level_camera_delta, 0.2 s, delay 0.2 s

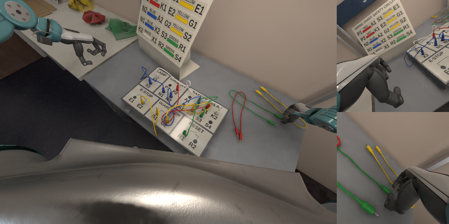R 577 519 225, 0 100 0, 63 0 78, 9, tips 17 29 107, 18 64 107, 6 43 74. L -310 345 423, 14 98 -11, -62 0 -79, 32, tips 15 -15 108, 16 -80 109, 6 -44 74. Base. Camera 1354, 0 90 44, 100 0 0

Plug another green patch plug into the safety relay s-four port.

R498519502500500500501t500500500i500500500m500500500 L500500500500500500501t500500500i500500500m500500500
